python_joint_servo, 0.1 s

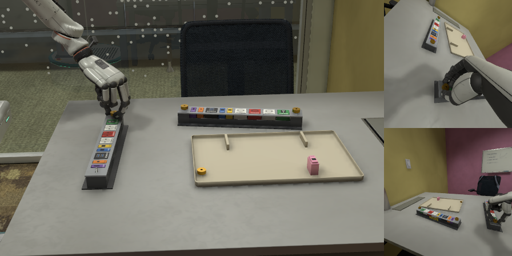R joints -29 11 132 -75 42 105, 523 135 67, 0 0 -100, 84 -54 0, 18, tips 21 47 176, 33 87 178, 9 85 177, -14 57 92, -30 56 83. Torso joints 451. Base. Camera 624 -1525 741, 9 91 -41, 99 -11 -2
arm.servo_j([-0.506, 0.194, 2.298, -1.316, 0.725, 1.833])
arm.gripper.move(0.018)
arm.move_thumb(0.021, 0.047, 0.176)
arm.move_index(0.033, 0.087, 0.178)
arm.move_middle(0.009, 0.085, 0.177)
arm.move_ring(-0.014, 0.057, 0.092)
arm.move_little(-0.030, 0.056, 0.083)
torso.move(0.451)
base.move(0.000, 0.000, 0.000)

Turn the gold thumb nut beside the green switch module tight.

arm.servo_j([-0.557, 0.290, 2.160, -1.181, 1.006, 1.892])
arm.gripper.move(0.002)
arm.move_thumb(0.023, 0.059, 0.172)
arm.move_index(0.033, 0.083, 0.176)
arm.move_middle(0.008, 0.079, 0.175)
arm.move_ring(-0.014, 0.057, 0.088)
arm.move_little(-0.029, 0.056, 0.080)
